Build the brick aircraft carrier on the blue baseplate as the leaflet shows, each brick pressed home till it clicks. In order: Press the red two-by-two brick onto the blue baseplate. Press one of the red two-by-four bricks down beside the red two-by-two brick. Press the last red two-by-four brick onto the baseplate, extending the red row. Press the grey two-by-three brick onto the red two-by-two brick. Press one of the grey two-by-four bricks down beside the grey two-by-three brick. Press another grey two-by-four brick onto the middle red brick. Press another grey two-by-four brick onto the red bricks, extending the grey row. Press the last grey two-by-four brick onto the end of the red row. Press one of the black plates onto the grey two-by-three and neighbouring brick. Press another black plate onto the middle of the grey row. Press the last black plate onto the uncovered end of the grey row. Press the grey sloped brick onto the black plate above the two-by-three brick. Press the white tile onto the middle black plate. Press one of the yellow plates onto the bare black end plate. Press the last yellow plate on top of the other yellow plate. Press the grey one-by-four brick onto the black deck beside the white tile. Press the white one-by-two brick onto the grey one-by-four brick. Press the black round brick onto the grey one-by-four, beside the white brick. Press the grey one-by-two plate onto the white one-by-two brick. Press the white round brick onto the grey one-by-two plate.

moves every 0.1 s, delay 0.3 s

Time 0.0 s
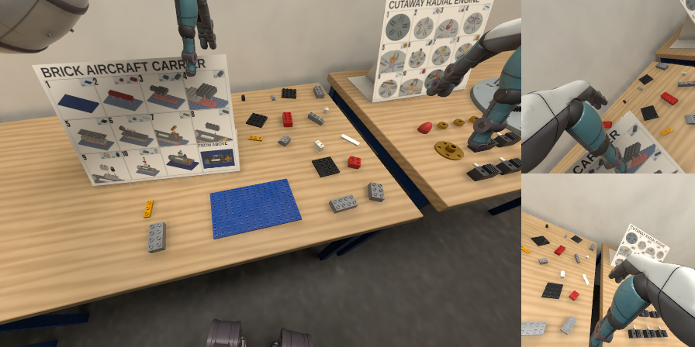C554 R586547320500600500512500599119t521486652i530630654m506630655e663555239 L464546370500600500488500401119t522514652i530370654m506370654e362539305

hold
R500499500 L500498500
R500495500e501493498 L500495500e503503502
R500490499e501486496 L500490499e506503502
R500485499e501481495 L500485499e506498501
R500481499e500478496 L500480499e506492501
R500477500e500476497 L500477500e506489501
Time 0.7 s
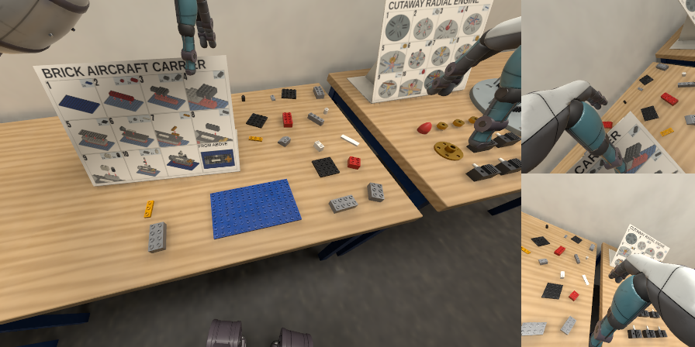C554 R586547320500600500512500599119t521486652i530630654m506630655e663554238 L464546371500600500488500401119t522514652i530370654m506370654e363541306

R500474500501500500500e500475499 L500474500e507486502
R500474500e499477501 L500474500e507487502
R500475500e499478501 L500475500501500500500e506486502
R500480501e499480499 L500481500e504486500
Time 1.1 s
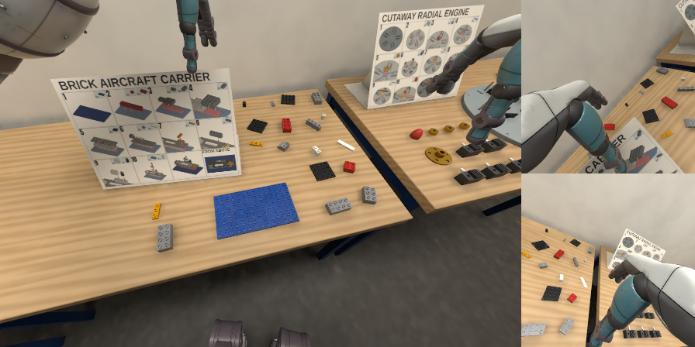C554 R586546322500600501512499599119t521486652i530630654m506630655e663553240 L464545373500600500488500401119t522514652i530370654m506370654e366545309

R500481500e499481498 L500482500e503486499
R500480500e499478498 L500479500e504484500
R500479500e500478498 L500479500e504483500
R500479500e499479499 L500480500e504484500
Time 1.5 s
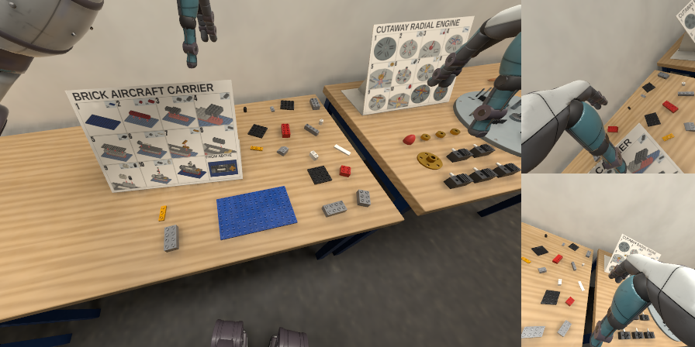C554 R586545324500600501512499599119t521486652i530630654m506630655e663553242 L465544375500600501488501401119t522514652i530370654m506370654e368548311

R500479500e499479498 L500479500e504483499
R500478500e500477497 L500478500e503481499
R500479500e500478497 L500479500e503481499
R500478500e499478498 L500479500e503482499
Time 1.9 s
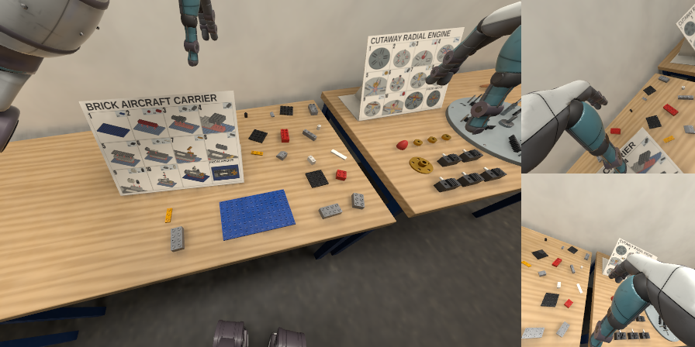C554 R586545327500600501512499599119t521486652i530630654m506630655e663552244 L465543377500600501488501401119t522514652i530370654m506370654e370550313

R500478500e499477498 L500477500e504481499
R500478500e500477496 L500478500e503481498
R500479499e500477495 L500479499e503481497
R500477499501500500500e499475495 L500476499e503480497
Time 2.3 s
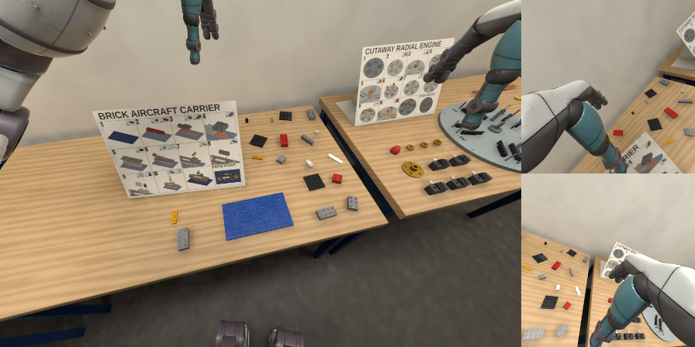C554 R587545329500600501512499599119t521486652i530630654m506630655e663552245 L465543380501600501488501401119t522514652i530370654m506370654e372552315

R500478499e499475495 L500477500e503480496
R500478500e499475495 L500478500e503480496
R500478500e499475495 L500479500e502480495
R500480500e499476494 L500480500e502481494
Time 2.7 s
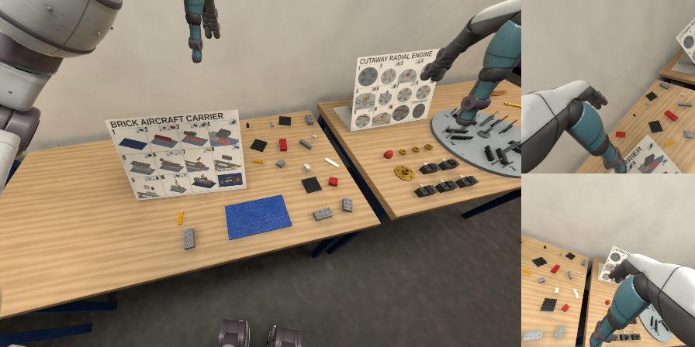C554 R587546333500600502512498599119t521486652i530630654m506630655e663553247 L466544383501600501488501401119t522514652i530370654m506370654e374554318

R500481500e498476494 L500481500e503482494
R500482500e498476493 L500482500e504483493
R500484500500500500500e498477491 L500485500e504484491
R500489501e498478489 L500490501e503485489
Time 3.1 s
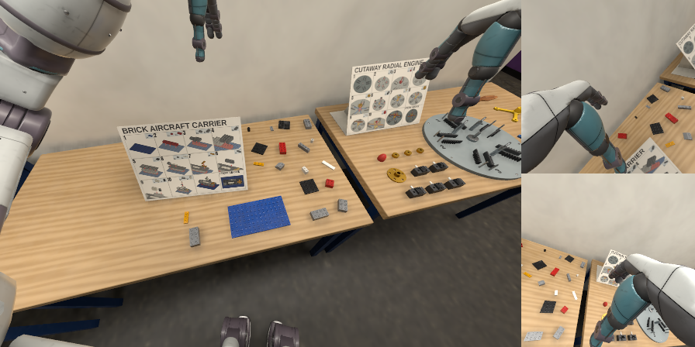C554 R588548338500600502512498599119t521486652i530630654m506630655e663553250 L466546388501600501488501401119t522514652i530370654m506370654e376556321

R500495501499500500500e499484492 Le503493492
R500501501 L500503501499500500500
R500503501 L500505501
hold
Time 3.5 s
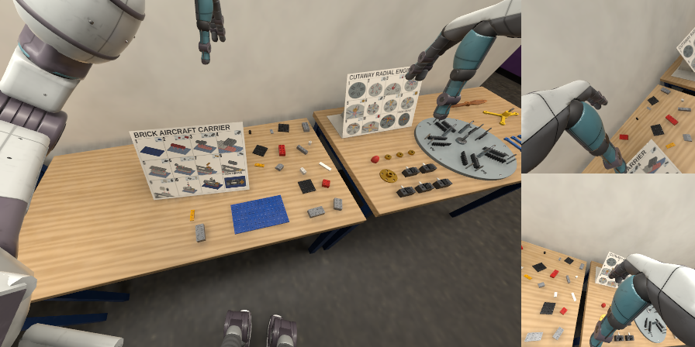C554 R589553345500600501512499599119t521486652i530630654m506630655e663554253 L467552396501600501488501401119t522514652i530370654m506370654e378561324

hold
R500497499500500500500
hold
B506502495
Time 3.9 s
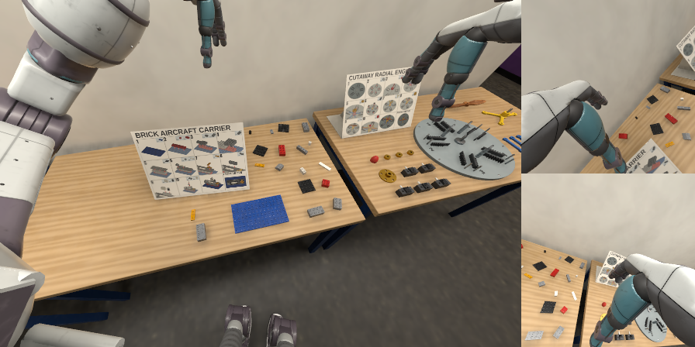C554 R589554345500600500512500599119t521486652i530630654m506630655e663554253 L467553396500600500488500401119t522514652i530370654m506370654e378562323

B520505484
B534508473
L501504508 B541509467
B539508470
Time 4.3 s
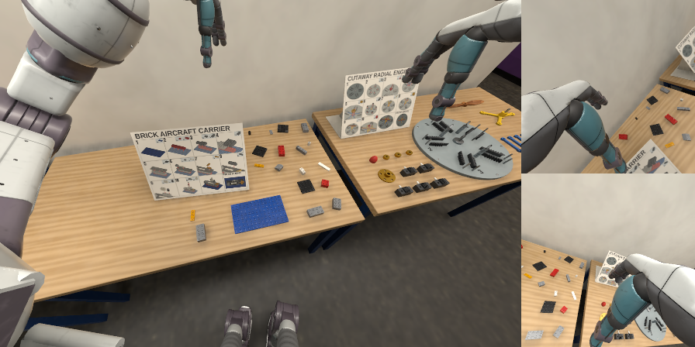C554 R589553346500600501512499599119t521486652i530630654m506630655e663555256 L467552396501600501488501401119t522514652i530370654m506370654e378562326

B527506480
hold
hold
hold
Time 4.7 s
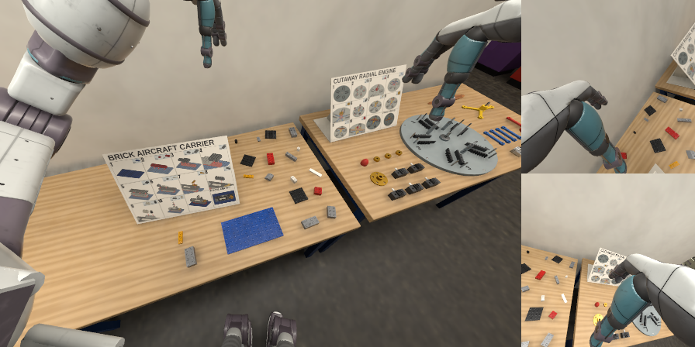C555 R589555345500600499512501599119t521486652i530630654m506630655e663554250 L467554395500600499488499401119t522514652i530370654m506370654e378561321

hold
hold
hold
R500501503
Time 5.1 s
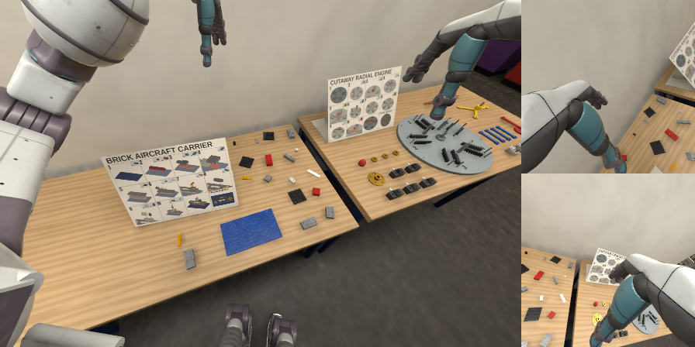C554 R589553346500600501512499599119t521486652i530630654m506630655e663554256 L467552396501600501488501401119t522514652i530370654m506370654e378562326

hold
hold
hold
R503503499500508500500t500502501i500498501m500497500
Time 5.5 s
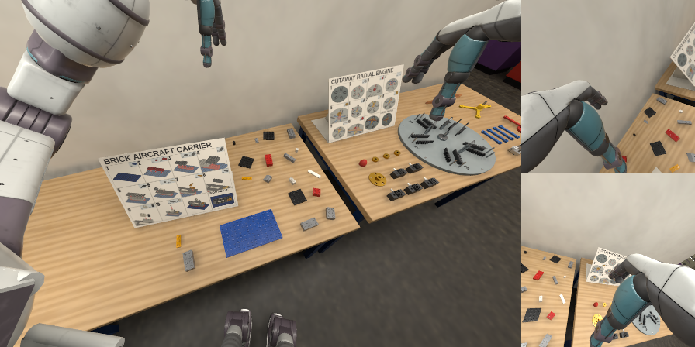C554 R589554345500600500512500599119t521486652i530630654m506630655e663554253 L467553395500600500488500401119t522514652i530370654m506370654e378561323

R506507498500516500500t500506501i500494501m500494500
R508511494500519500500t500509501i500491501m500491500
R510513491500519500500t500510501i500490500m500489500
R512516488500518500500t500511500i500490500m500489500e502498492
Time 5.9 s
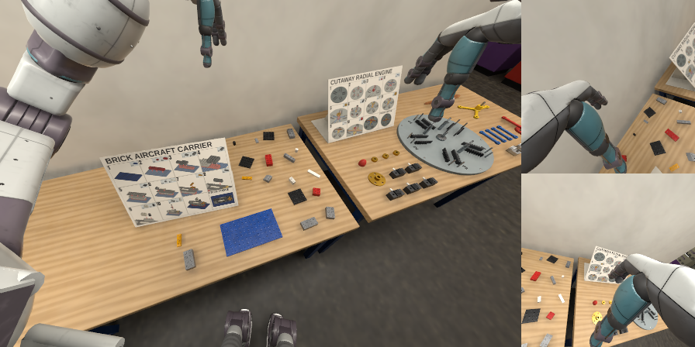C554 R590555344500600500523500597118t521489653i530627654m506628654e663554253 L467553396500600500488500401119t522514652i530370654m506370654e378562324

R513519488500518500500t500511500i500490500m500489500e504492488
R513522489500519499500t500511500i500490500m500489500e504493489
R513524490499519499500t500511500i500489500m500489500
R513526490499519500500t500511500i500489500m500489500
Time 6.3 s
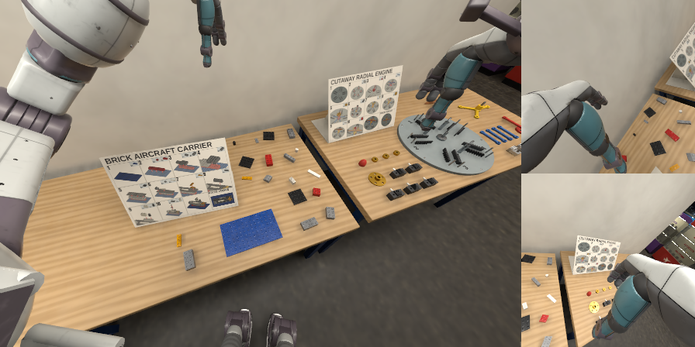C554 R595562340499600501549500587091t522502653i530614655m506614654e665553250 L467553396501600500488500401119t522514652i530370654m506370654e378562324

R513528489500519500500t500510500i500489500m500489500e503500491
R513529488500518499500t500510500i500489500m500488500e503496491
R514530488500518499500t500509500i500490500m500489500e502500492
R514533489500519500500t500508500i500495500m500495500
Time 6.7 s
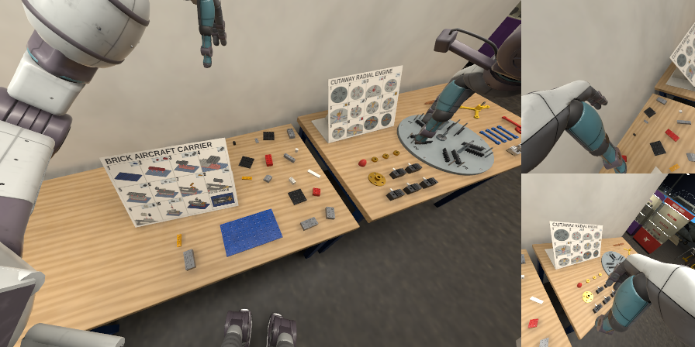C554 R600574335499600500572500569065t522515653i530600655m506601655e666553245 L467553396501600500488500401119t522514652i530370654m506370654e378562324

R513537489499519500500t500502500i500496500m500497500e501506494
R513538489499519500500t500503500e501501495
R513540490500519500500i500497500m500498500e501497496
R513544489500519500500t500510498i500492498m500495499e501501496
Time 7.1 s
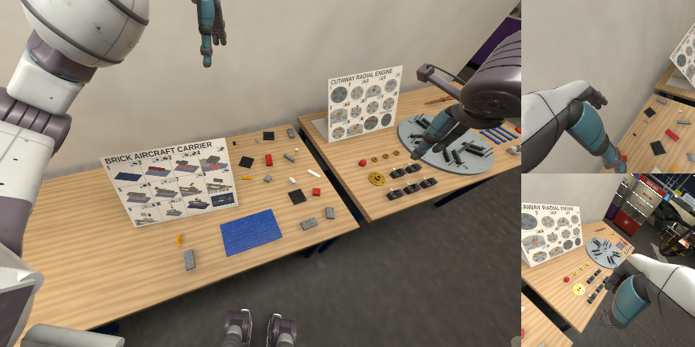C554 R606588331500600500588500547047t522524653i530591655m506591655e666554242 L467553396501600500488500401119t522514652i530370654m506370654e378562324

R513547489500518499500t500501500i500500499m500499500e499507498
R512550490500518499500i500502500m500501500e498513500
R510553491499517500500e497516502
R508553493499515500500
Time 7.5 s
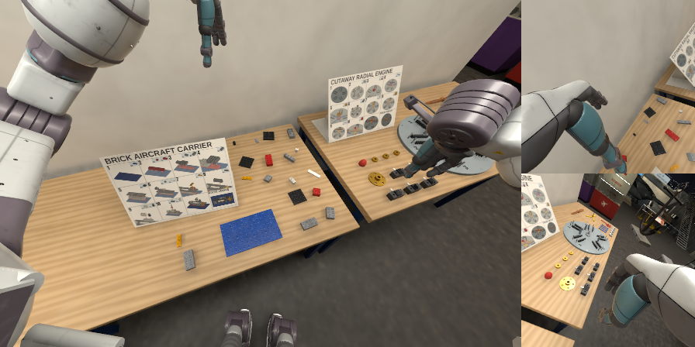C554 R612607326500600501598500520036t522530652i530585654m506588654e667555240 L467553396501600500488500401119t522514652i530370654m506370654e378561324

R507551495500514500500
R504547496500511500500
R502541497500508499500
R501532499500505499500
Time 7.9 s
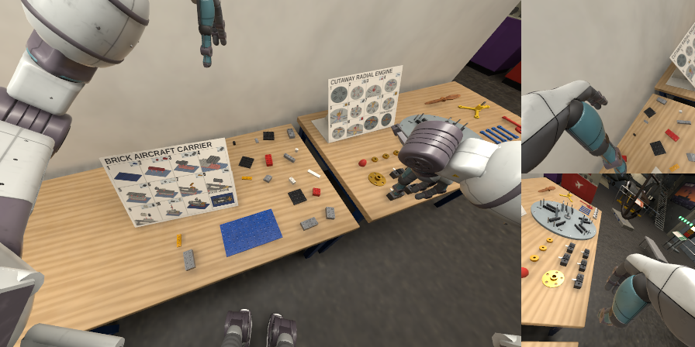C554 R616629323500600500600500497043t521526653i530589654m506590654e665562241 L467553396501600500488500401119t522514652i530370654m506370654e378561324

R501523500
R501512500
R500504499
hold
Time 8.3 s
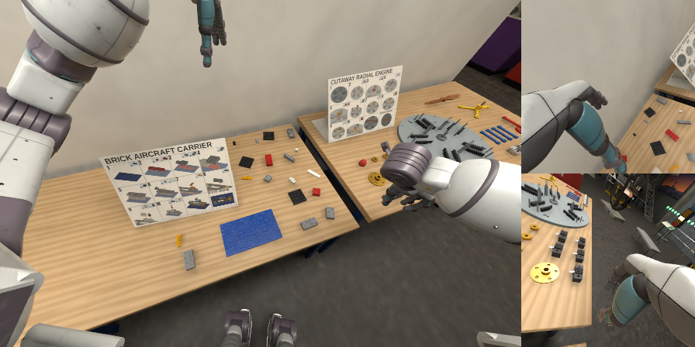C554 R617644323500600500599500488043t521526653i530589654m506590654e663568243 L467553396501600500488500401119t522514652i530370654m506370654e378561324

hold
hold
L503503501
L510511502499500500500
L521522503498499500500e512507506
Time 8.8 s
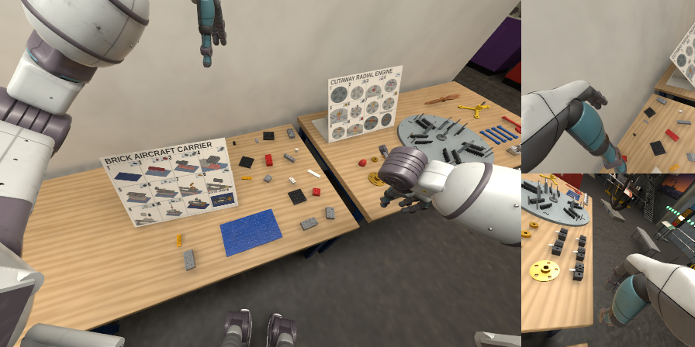C554 R617645322500600500599500489043t521526653i530589654m506590654e663569243 L467553396501600500488500401119t522514652i530370654m506370654e378562324

L532534504498499501500e517510509
L542544503498498501500e523514510
L551554500498498501500e529519512
L559560496499499501500e534521512
